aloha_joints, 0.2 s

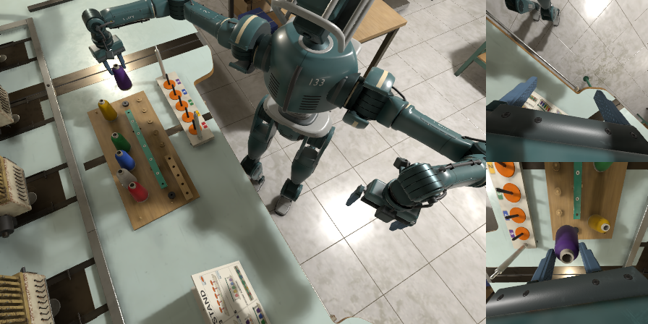R joints 90 100 -86 74 -92 94 -101, 273 -694 244, 1 -1 -100, 96 -28 1, 46. L joints 122 75 -95 111 108 -111 40, 363 359 385, 0 0 -100, 0 100 0, 110. Torso joints 474. Base. Camera 724 168 1068, -40 -22 -89, -53 85 3
[2.128, 1.303, -1.654, 1.946, 1.888, -1.934, 0.696, 1.00, 1.576, 1.753, -1.497, 1.283, -1.602, 1.634, -1.757, 0.42, 0.474, 0.000, 0.000, 0.000]

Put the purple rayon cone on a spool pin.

[2.131, 1.301, -1.652, 1.942, 1.891, -1.938, 0.696, 1.00, 1.580, 1.925, -1.501, 1.476, -1.584, 1.646, -1.716, 0.40, 0.472, 0.000, 0.000, 0.000]
